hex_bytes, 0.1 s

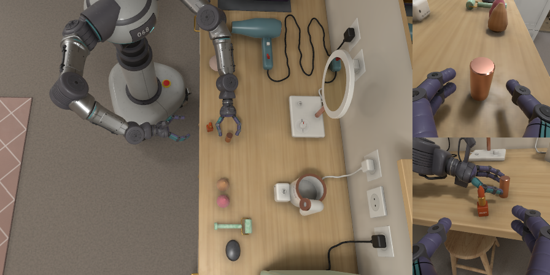R -17 1101 388, 93 30 23, 24 1 -97, 55, tips 0 -34 96, 8 33 97, -8 33 97. L 136 1151 386, 6 38 -92, -100 1 -6, 46, tips 0 29 97, 8 -28 97, -8 -28 97. Camera 1945, 5 95 30, 100 -5 0

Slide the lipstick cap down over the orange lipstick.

80080080080080080056180080080080080080080080080080A7F882580080080081580080080080080E80080080E800
